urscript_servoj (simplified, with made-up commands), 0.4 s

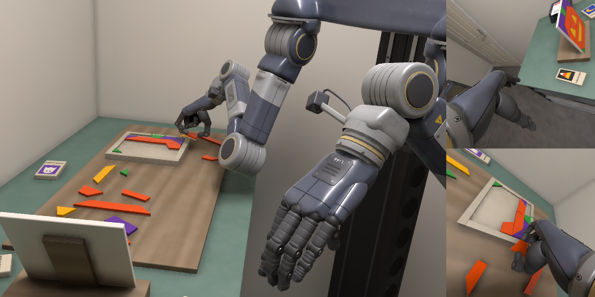R joints 1 27 103 126 3 -97 -54, 160 -501 56, 0 0 -100, 57 -82 -1, 18, tips 18 24 107, 17 68 108, 6 45 63, -10 42 57, -22 41 51. L joints 52 55 -49 105 40 -97 20, 517 278 198, 0 0 -100, -100 0 0, 96, tips 15 12 123, 21 -106 124, 4 -106 125, -13 -107 122, -28 -104 102. Torso joints 621. Base. Camera 911 596 517, -58 -73 -35, -80 60 7
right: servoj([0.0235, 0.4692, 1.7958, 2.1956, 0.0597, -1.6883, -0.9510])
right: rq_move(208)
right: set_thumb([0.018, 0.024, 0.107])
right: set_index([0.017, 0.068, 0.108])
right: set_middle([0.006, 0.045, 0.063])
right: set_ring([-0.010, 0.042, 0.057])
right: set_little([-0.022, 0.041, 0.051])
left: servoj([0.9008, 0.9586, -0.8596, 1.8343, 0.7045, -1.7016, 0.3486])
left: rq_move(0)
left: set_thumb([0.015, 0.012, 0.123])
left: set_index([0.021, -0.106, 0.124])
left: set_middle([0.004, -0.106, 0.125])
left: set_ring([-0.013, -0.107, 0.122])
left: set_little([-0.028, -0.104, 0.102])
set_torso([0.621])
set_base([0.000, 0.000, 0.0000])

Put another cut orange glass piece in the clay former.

right: servoj([0.4919, 0.5061, 1.2761, 1.9329, 0.1475, -1.9082, -1.2509])
right: rq_move(249)
right: set_thumb([0.018, 0.030, 0.105])
right: set_index([0.018, 0.061, 0.105])
right: set_middle([0.006, 0.045, 0.062])
right: set_ring([-0.011, 0.043, 0.056])
right: set_little([-0.021, 0.041, 0.052])
left: servoj([0.9007, 0.9581, -0.8604, 1.8335, 0.7036, -1.7007, 0.3484])
